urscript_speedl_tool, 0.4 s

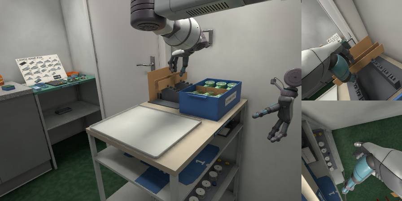R 504 448 810, -81 58 -11, 59 81 -9, 119, tips 21 -14 152, 30 130 154, 6 130 155. L 148 228 1165, -16 96 22, 59 27 -76, 40, tips 21 -25 154, 34 -85 155, 9 -86 155. Base. Camera 1237, -2 33 94, 100 7 0

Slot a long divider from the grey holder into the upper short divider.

speedl(in_tool([0.000, 0.000, 0.000, 0.00, 0.00, 0.00]), a=5) # right
rq_move(0) # right
set_thumb([0.000, 0.000, 0.000]) # right
set_index([0.000, 0.000, 0.000]) # right
set_middle([0.000, 0.000, 0.000]) # right
speedl(in_tool([-0.016, -0.084, 0.023, 0.13, -0.14, -0.42]), a=5) # left
rq_move(231) # left
set_thumb([0.000, -0.033, 0.000]) # left
set_index([0.000, 0.023, 0.001]) # left
set_middle([0.000, 0.020, 0.001]) # left
set_base([0.000, 0.000, 0.000])
